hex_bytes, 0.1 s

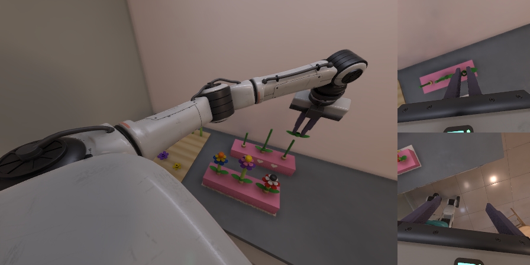R 384 211 -91, 0 100 0, 63 0 -78, 128. L 385 335 414, 21 94 27, 81 -1 -59, 16. Base. Head 51 40. Camera 550, 0 64 77, 100 0 0

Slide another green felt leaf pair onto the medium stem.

8008008008008008000007E77FD85180380C811E31800800800800800
